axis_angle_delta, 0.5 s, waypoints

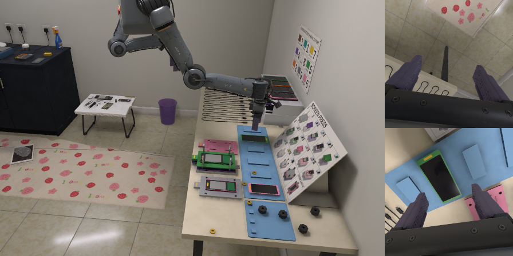R 516 -371 112, 0 -1 -100, -59 -80 1, 80. L 239 311 195, 0 0 -100, 0 100 0, 94. Base. Camera -150 -1482 828, 24 82 -52, 96 -27 3

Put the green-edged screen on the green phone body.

right position: 2.6 1.2 -2.0; rotation: 0.03 -0.02 1.00 16.4
left position: 0.0 0.0 -0.1
base: 0.0 0.0 0.0
